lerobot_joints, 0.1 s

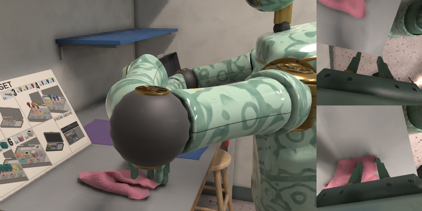R joints 87 5 -90 100 -144 113 -17, 410 49 22, 1 -1 -100, -97 26 -1, 36. L joints 112 65 -94 139 130 -109 19, 369 243 131, 0 0 -100, -100 1 0, 45. Torso joints 221. Base. Camera 135 863 469, 30 -91 -27, -95 -31 -1
{"right_j1.pos": 87.1, "right_j2.pos": 4.9, "right_j3.pos": -89.6, "right_j4.pos": 100.1, "right_j5.pos": -143.6, "right_j6.pos": 112.7, "right_j7.pos": -16.9, "right_grip.pos": 33, "left_j1.pos": 111.5, "left_j2.pos": 64.6, "left_j3.pos": -93.8, "left_j4.pos": 138.8, "left_j5.pos": 130.2, "left_j6.pos": -109.2, "left_j7.pos": 18.9, "left_grip.pos": 41, "t1.pos": 220.5, "forward.pos": 0.0, "left.pos": 0.0, "turn_left.pos": 0.0}

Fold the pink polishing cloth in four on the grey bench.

{"right_j1.pos": 87.0, "right_j2.pos": 5.0, "right_j3.pos": -91.0, "right_j4.pos": 99.6, "right_j5.pos": -142.9, "right_j6.pos": 110.4, "right_j7.pos": -15.9, "right_grip.pos": 33, "left_j1.pos": 111.4, "left_j2.pos": 64.6, "left_j3.pos": -93.9, "left_j4.pos": 138.8, "left_j5.pos": 130.0, "left_j6.pos": -109.1, "left_j7.pos": 18.9, "left_grip.pos": 41, "t1.pos": 221.3, "forward.pos": 0.1, "left.pos": 0.2, "turn_left.pos": 0.0}
